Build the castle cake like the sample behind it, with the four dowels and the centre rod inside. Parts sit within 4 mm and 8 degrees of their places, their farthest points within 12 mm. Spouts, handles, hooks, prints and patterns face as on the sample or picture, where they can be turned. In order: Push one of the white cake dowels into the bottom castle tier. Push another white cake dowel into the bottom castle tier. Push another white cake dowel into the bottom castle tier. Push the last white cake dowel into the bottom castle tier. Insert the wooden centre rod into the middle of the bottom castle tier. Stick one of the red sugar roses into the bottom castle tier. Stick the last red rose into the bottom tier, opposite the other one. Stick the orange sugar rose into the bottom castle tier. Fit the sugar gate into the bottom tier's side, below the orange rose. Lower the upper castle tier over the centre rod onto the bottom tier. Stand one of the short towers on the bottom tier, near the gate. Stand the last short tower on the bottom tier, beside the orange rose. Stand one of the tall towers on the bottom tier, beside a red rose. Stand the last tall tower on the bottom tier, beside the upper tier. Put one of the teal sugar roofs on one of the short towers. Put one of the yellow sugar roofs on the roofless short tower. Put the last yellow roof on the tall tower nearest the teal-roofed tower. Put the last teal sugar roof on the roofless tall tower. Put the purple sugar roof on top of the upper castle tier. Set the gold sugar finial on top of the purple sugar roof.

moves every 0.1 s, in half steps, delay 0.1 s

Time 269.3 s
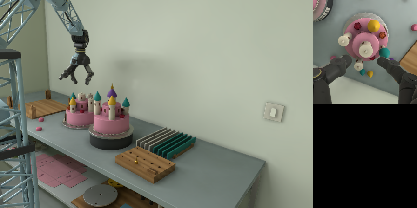C517 R387593650500600500402500521053t500460675i530624657m500537678r470625657e372464552

R463500510500494500500 B500500482
R461500510500494500500 B500500481
R458500513500492500500 B500500480
R456500515500492500500 B500500480
R456500515500492500500 B500500480
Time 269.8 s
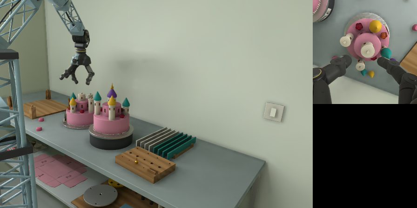C517 R388593650500600500402500522053t500460675i530624657m500537678r470625657e374464551

R452500516500492500500 B500500479
R450500515500492500500 B500500478
R450500515502492500500 B500500477
R450498517502492502500 B500500477
R448498517500492502500 B500500477
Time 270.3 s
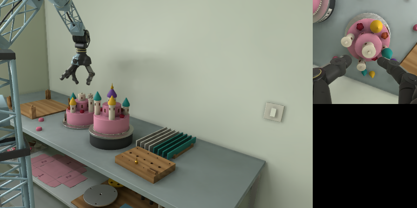C517 R389593649500600500402500522053t500460675i530624657m500537678r470625657e376463551

R446500517500490500500 B500500476
R444500518500490500500 B500500476
R444498518500490500500 B500500476
R444500518500490500500 B500500475
R445500520500492500500e491504514 B500500475
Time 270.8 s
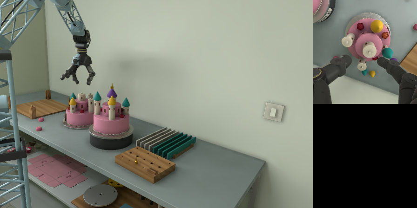C517 R390593649500600500403500522053t500460675i530624657m500537678r470625657e377463551

R443500520500492500500 B500500475
R443500518500490500500 B500500475
R441500519500490500500 B500500474
R441500521500490500500 B500500475
R441500521500490502500 B500500475
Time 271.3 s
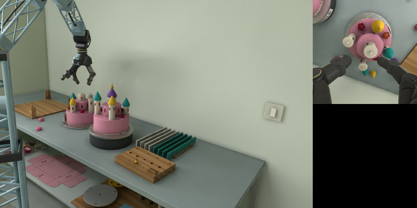C517 R391593649501600500403501523053t500460675i530624657m500537678r470625657e380463550

R441500521500490502500 B500500475
R443498518500490500500 B500500474
R443498518500490500500 B500500475
R441500521500490500500 B500500475
R441500521500490500500 B500500476
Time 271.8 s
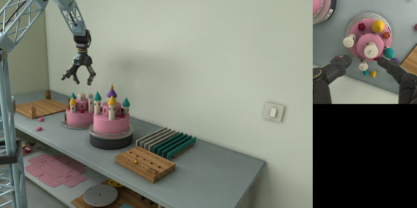C517 R391593649500600500403500523053t500460675i530624657m500537678r470625657e382463550

R443500520500490500500 B500500476
R443500518500490500500 B500500476
R443500518500490502500 B500500476
R444500518500490502500 B500500477
R446500517500490500500e491502514 B500500478
